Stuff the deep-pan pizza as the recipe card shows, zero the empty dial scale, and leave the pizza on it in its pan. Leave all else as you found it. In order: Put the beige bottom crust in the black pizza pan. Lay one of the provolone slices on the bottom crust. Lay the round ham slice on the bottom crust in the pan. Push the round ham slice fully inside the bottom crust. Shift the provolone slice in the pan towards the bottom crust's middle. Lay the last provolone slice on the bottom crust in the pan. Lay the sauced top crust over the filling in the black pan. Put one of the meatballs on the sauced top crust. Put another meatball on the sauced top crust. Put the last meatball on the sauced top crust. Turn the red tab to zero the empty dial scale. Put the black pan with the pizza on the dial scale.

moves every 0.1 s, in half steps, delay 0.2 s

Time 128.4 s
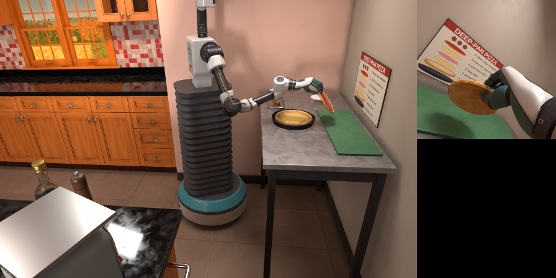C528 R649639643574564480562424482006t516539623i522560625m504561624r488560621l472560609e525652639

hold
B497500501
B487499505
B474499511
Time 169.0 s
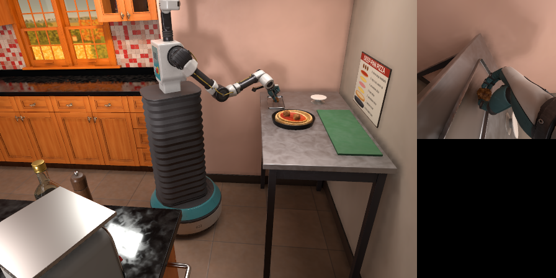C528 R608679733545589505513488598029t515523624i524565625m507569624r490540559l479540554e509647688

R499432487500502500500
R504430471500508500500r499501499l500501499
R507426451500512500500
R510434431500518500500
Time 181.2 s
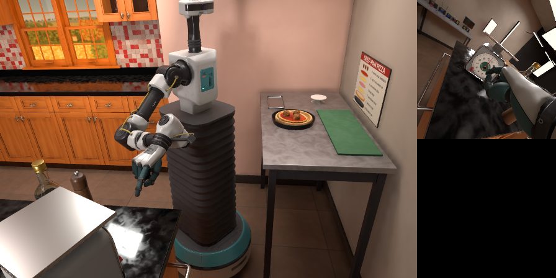C528 R444637431481591464457459419000t532578595i529609622m505540564r490537559l478538555e410633521

hold
hold
hold
hold
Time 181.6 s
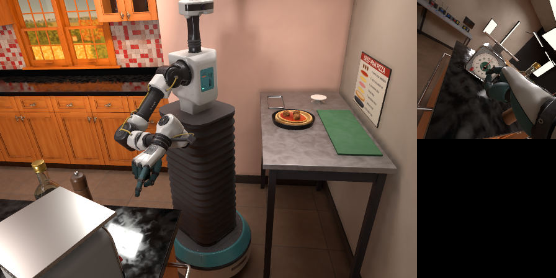C528 R444637431481591464457459419000t532578595i529609622m505540564r490537559l478538555e410634521

hold
hold
R504498501
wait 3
R503508478500506500500
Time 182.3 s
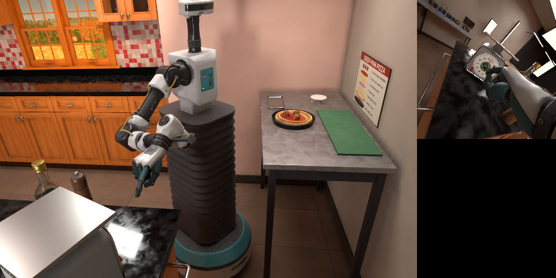C528 R444637431481591464457459419000t532578595i529609622m505540564r490537559l478538555e411634521

R503522453500510500500
R509534435500514500500
R511538429499514502500
R512540428499514502500
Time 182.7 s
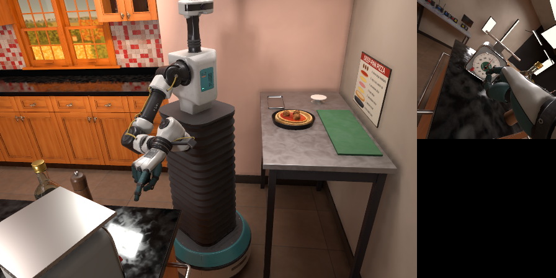C528 R444640427480591465455460421000t532578595i529609622m505540564r490537559l478538555e419639520

R510540426499516502500
R508538427497516500500
R507536431497514500500
R503530441500512500500
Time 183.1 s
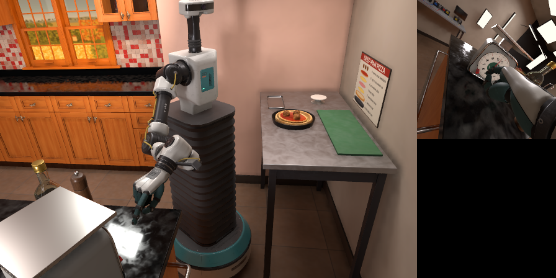C528 R446649411476592468447460426000t532578595i529609622m505540564r490537559l478538555e440642515

R496522453500508500500
R490514466
R484510474
R482506477
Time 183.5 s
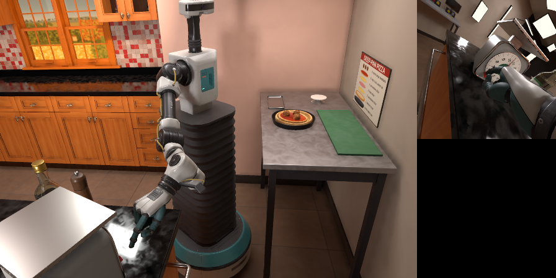C528 R446656399473592470440460430000t532578595i529609622m505540564r490537559l478538555e455634508

R482504480
R489502488
hold
hold
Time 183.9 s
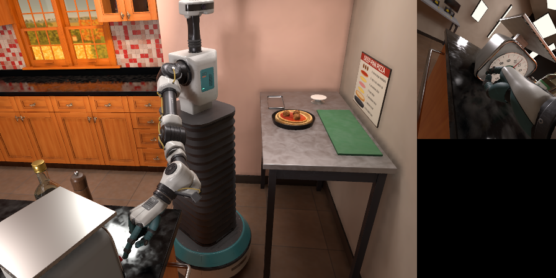C528 R443659393473592470440460431000t532578595i529609622m505540564r490537559l478538555e457628505

hold
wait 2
R499494504
R498492506
R497492508
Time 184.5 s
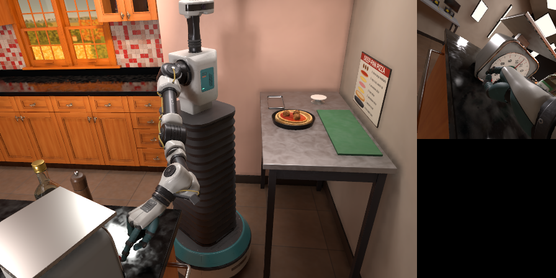C528 R443659392473591470440460431000t532578595i529609622m505540564r490537559l478538555e458627504

hold
hold
hold
R493506507
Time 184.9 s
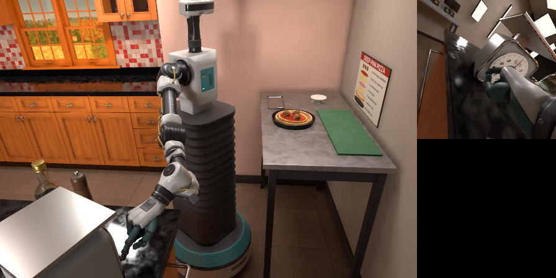C528 R442658392473591470440460431000t532578595i529609622m505540564r490537559l478538555e457628504

R488518511
R482522515
R481520516
R477518518
R477516518
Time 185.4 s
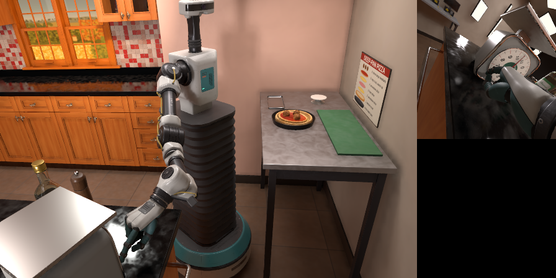C528 R440662394473591470440459431000t532578595i529610622m505540564r490537559l478538555e455630506

R476512517i499500500
R475510519
R476508520
R478504517
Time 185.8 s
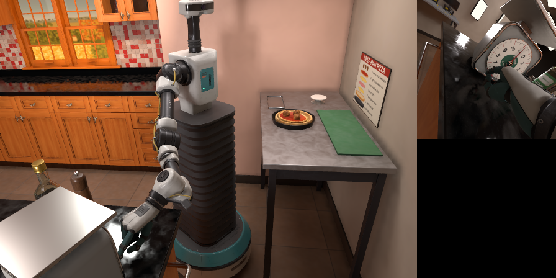C528 R435666396473591469440459431000t532578595i529610621m505540564r490537559l478538555e449634508

R482502515
R485500514
R490498510
hold
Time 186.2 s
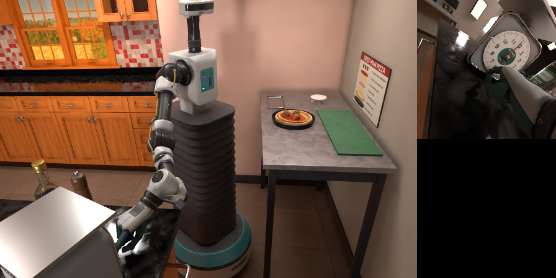C528 R431668399473591469440459431000t532578595i529610621m505540564r490537559l478538555e444637511

hold
hold
R497496505
R495496507
R495496507
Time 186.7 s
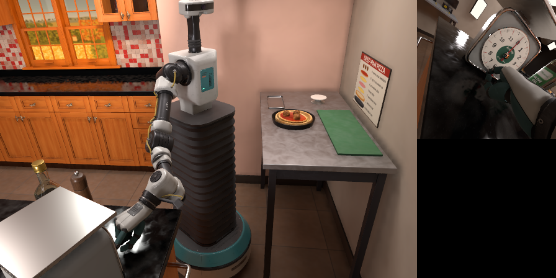C528 R430668400473591470440459431000t532578595i529610621m505540564r490537559l478538555e442638512

R495496507
R495496507
R495496507i500501499
hold
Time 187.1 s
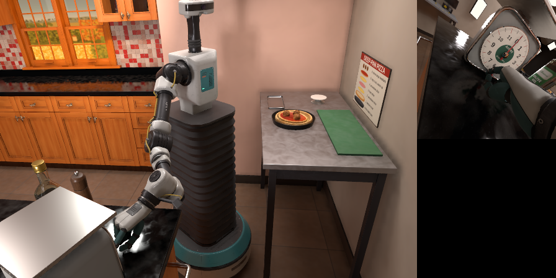C528 R429669400473591469440459431000t532578595i529610621m505540564r490537559l478538555e441638512

R495494507
R497494505i498500500
hold
Ri496500501
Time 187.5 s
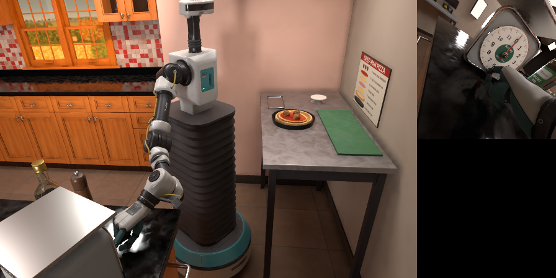C528 R428669401473591470441460430000t532578595i531610621m505540564r490537559l478538555e440639513

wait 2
R507482517i496501500
R517468532
R522460542
R523458551i497501499
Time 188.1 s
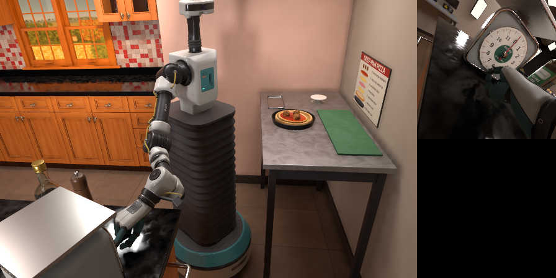C528 R430667402473591470441460430000t532578595i530610622m505540564r490537559l478538555e439639513

R524456566i501500500
R526454582i502500500
R533448589
R539444584500498500500
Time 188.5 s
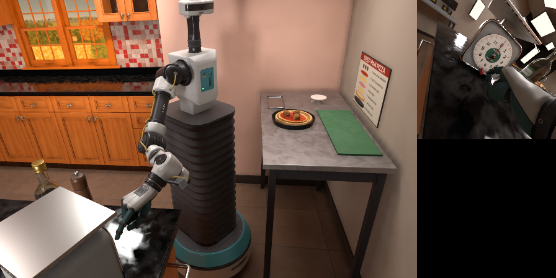C528 R434659413473591469440459431000t532578595i527610621m505540564r490537559l478538555e433643518

R535456554498486499500
R527474517497472500500
R523484492498464503500
R522486479498462503500
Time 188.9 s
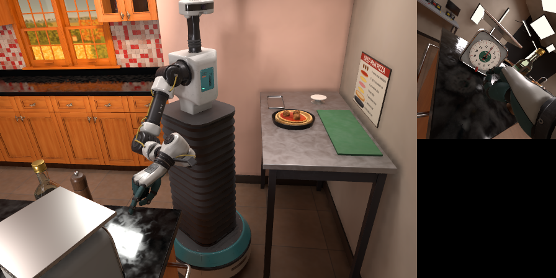C528 R441650427475591466445458428000t532578595i528610622m505540564r490537559l478538555e425645523

R525488468496462502500
R527490462494462501500
R528490461494462501500
R526490460497462500500
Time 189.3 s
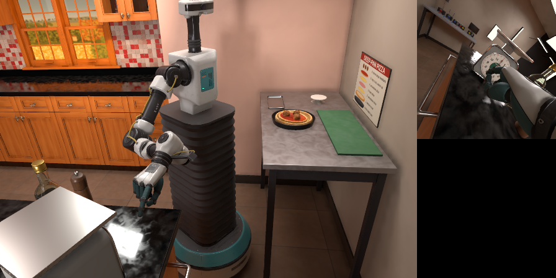C528 R446648421484590459467456417000t532578595i528610622m505540564r490537559l478538555e417641523

R521492463497468500500
R515492472497476500500
R509494487497486500500
hold
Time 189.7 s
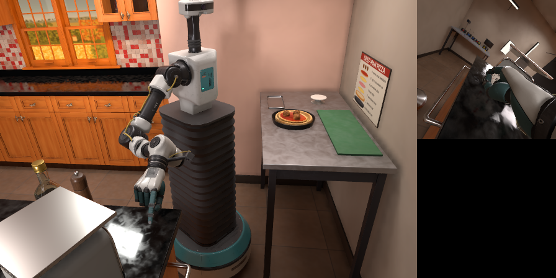C528 R451647413494589454488454412000t532578595i528610622m505540564r490537559l478538555e413637522

hold
hold
hold
R503498500
R503500500
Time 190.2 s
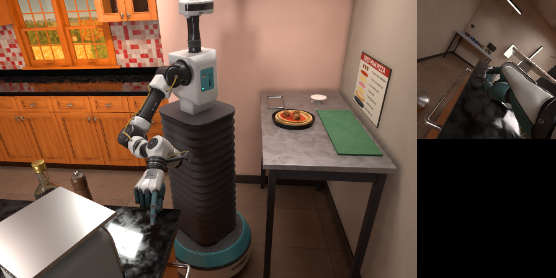C528 R452647411495588453492453412000t532578595i528610622m505540564r490537559l478538555e413636521

hold
hold
hold
B499501502
B497503506
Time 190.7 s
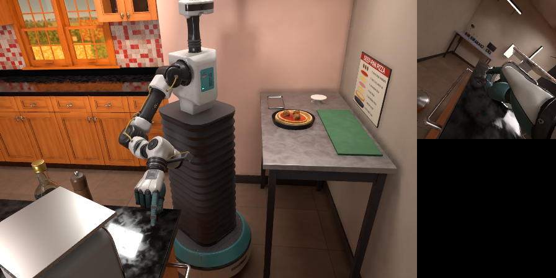C528 R452647411495588453492453412000t532578595i528610622m505540564r490537559l478538555e414636521

B493505513
B488508521
B484510528
B481513534
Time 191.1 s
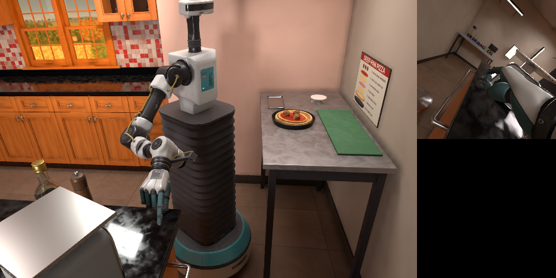C528 R457648412497588453494453412000t532578595i528610622m505540564r490537559l478538555e415636522

B478515540
B475517546
B471519552
R500496503 B468522558
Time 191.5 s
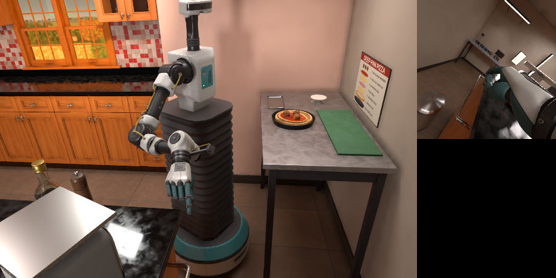C528 R477647422502588453504453412000t532578595i528610622m505540564r490537559l478538555e423636525

B465523563
B462524567
B460525571
B459527574
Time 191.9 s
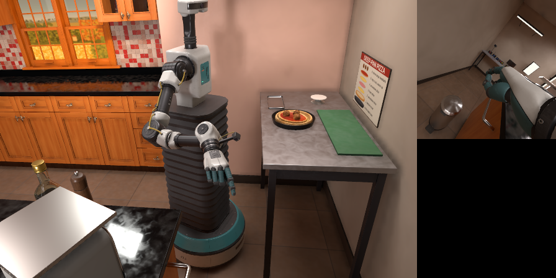C528 R509647442510588454520453414000t532578595i528610622m505540564r490537559l478538555e435636532

B457528577
B455528580
B454528582
B453529583
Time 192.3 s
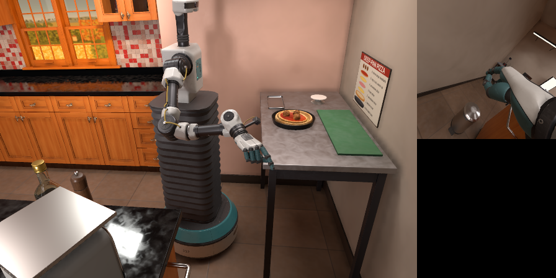C528 R542647474521588458540453421000t532578595i528610622m505540564r490537559l478538555e449636545

B453529582
B453529583
B454529582
B454529581
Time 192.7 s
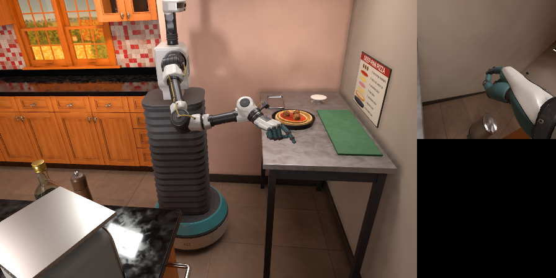C528 R568647517530588465558453434000t532578595i528610622m505540564r490537559l478538555e461636563

B455528579
B457527577
B460526573
B461525570
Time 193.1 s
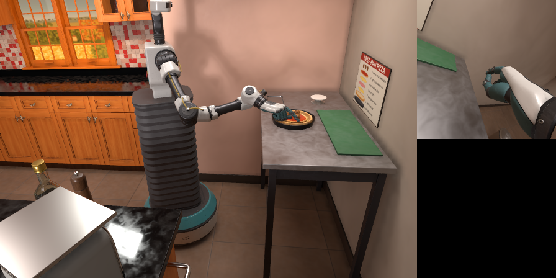C528 R583647564538588473573453450000t532578595i528610622m505540564r490537559l478538555e467637582

B464523564
B466522560
B469520555
B473518550
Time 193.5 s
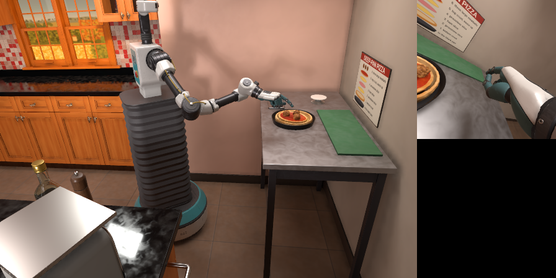C528 R585647606543588482582453466000t532578595i528610622m505540564r490537559l478538555e469637600

B476516544
B479514537
B483512531
B487510524
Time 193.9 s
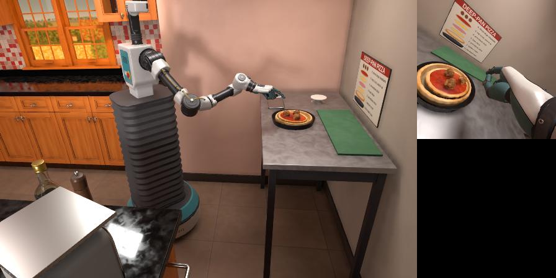C528 R582647635545588488586453479000t532578595i528610622m505540564r490537559l478538555e468637613

B491507518
B495504511
hold
hold
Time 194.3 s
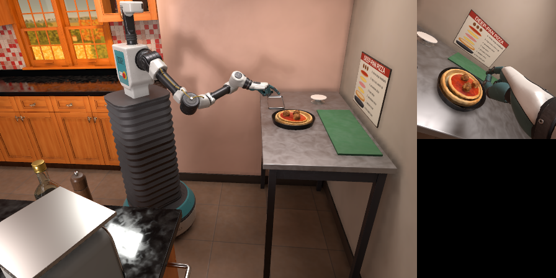C528 R579647648546588491587453485000t532578595i528610622m505540564r490537559l478538555e467637619

hold
hold
hold
hold
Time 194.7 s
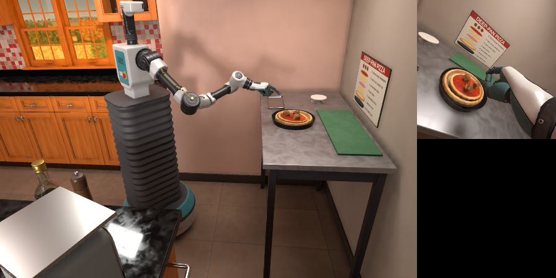C528 R580648649546588492587453485000t532578595i528610622m505540564r490537559l478538555e467637620

hold
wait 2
Rt500497503m500500501
Rt499482517i498498501m500498514r500499503l501499501
Rt493452531i495497502m500513544r500499527l502495515
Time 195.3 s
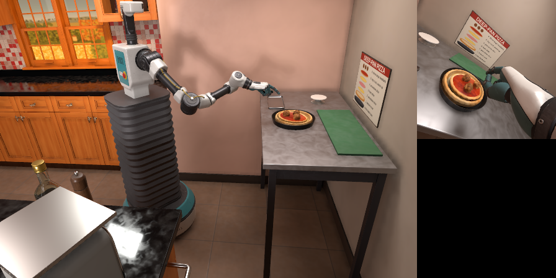C528 R579647649546588492587453485000t532578595i528610622m505540564r490537559l478538555e467637620

Rt488427528i493495503m499547558r497531559l500509543
Rt487431514i495497502m499559546r497564558l494543552
Rt488451499i497498501m499549520r498564535l492566533
Rt493475495m499524502r500540507l495559506
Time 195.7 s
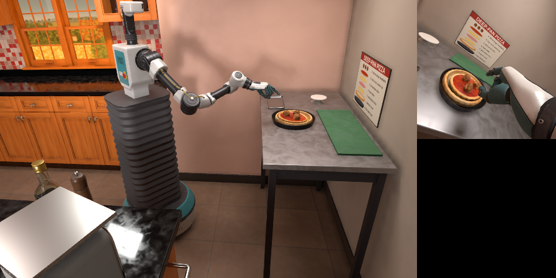C528 R579647649546588492587453485026t527538624i524608623m505550606r490536587l479532572e467637620

Rm500515499r500517498l499527495
Rr500510498l501510496
Rt499501500i500499500m500501500r500504499l500504498
R496512509500498500500t499511501i500488501m500488500r500489499l499496502
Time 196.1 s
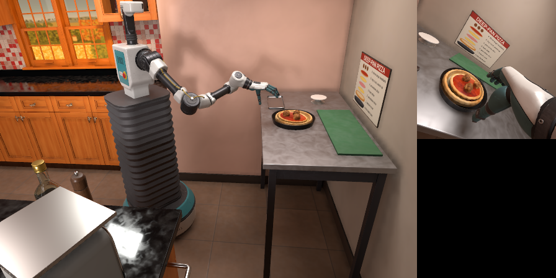C528 R579647649546588492587453485096t516489623i521606624m504600625r488600623l472599605e467637620

R494538523500496500500t500513501i500488501m500488500r500488500
R492554529500494500500t500514501i500486501m500488500r500488500l500494503
R495552528500494500500t500512500i500488500m500488500r500488500l501494503
R496536519498494499500t500512500i500488500m500488500r500488500l501484503
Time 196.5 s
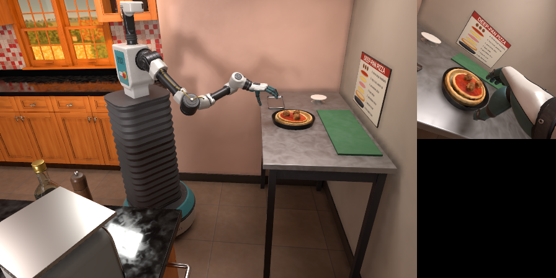C528 R579651651546588492587453486084t515497624i521596625m504596625r488595621l472598606e466639622

R497516510t500512500i500489500m500488500r500488500l500482502
R497502505t500511500i500488500m500488500r500488500l500486501
Rt500510500i500488500m500488500r500488500l500489500
Rt500509500i500487500m500488500r500488500l500488500
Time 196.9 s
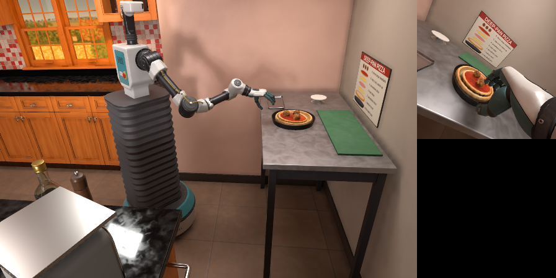C528 R579659655547588494588453490055t515511624i521582625m504582625r488582622l473582609e463644626

Rt500509500i500488500m500488500r500488500l500489500
Rt500510500i500494500m500495500r500495500l500495500
Rt500506500m500498500r500496500l500497500
Rt500504499i500496499m500498499
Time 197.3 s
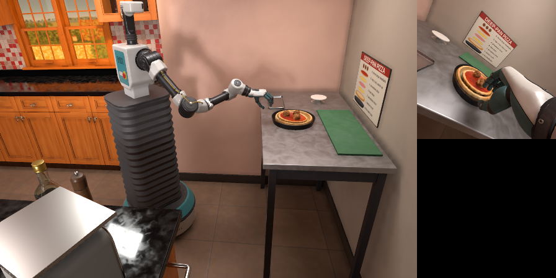C528 R578659655547588494588453490029t515523625i521567626m504567626r488567622l472568609e463644626

R498498499t500503500i500498500m500497500r500498500
R506510499502500501500t500503499i500498499m500499499
R513526499502500504500t500501500i500501500m500499500
R519536501501500506500t500501500
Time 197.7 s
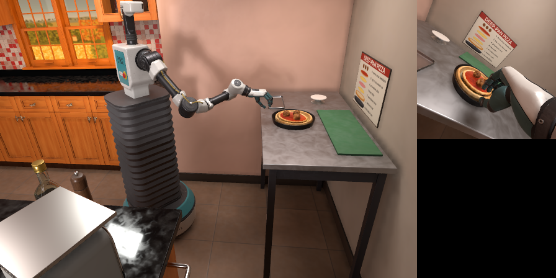C528 R578660655547588494588453489018t515529624i521562625m504563625r488563622l472565609e463644626

R522540501
R520536499500500503500
R517532497499502504500
R511520498
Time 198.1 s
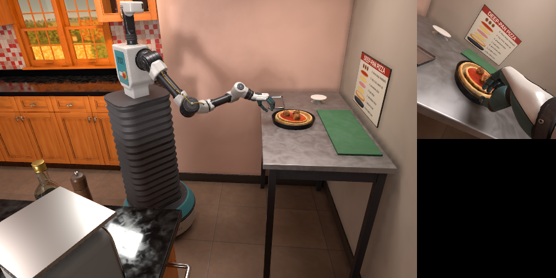C528 R582667655544590494589456489016t515531624i521563625m504562625r488563622l472565609e465646632

R504508501
hold
hold
hold
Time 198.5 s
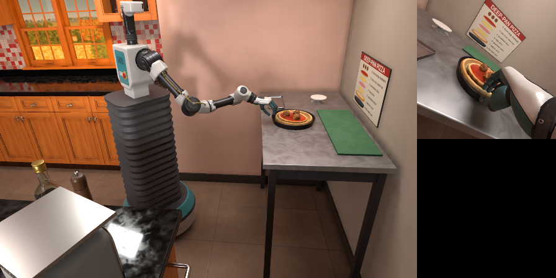C528 R585672654542591494590458488016t515531624i521563625m504562625r488563622l472565609e466647636

hold
R500508500500498500500
R502518501
R502522501500498500500
R502518501
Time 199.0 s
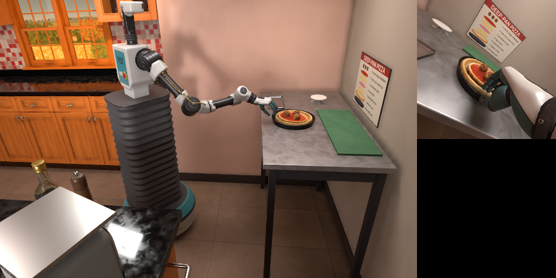C528 R585673654542591494590458489016t515531624i521563625m504562625r488563622l472565609e466647636

R500514500
R497512500
R497508500
Rm500502501
